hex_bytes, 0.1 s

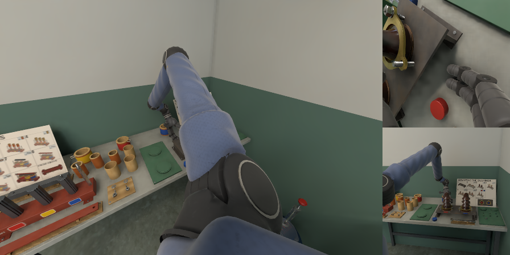R -102 622 821, 43 81 -40, -78 55 30, 107, tips 0 -119 157, 15 11 178, -15 10 177. Base. Head -68 32. Camera 641, 0 53 85, 100 0 0

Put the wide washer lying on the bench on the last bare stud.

81882F7EA80080080049E8008008008008008008007EE7FD800800800800800
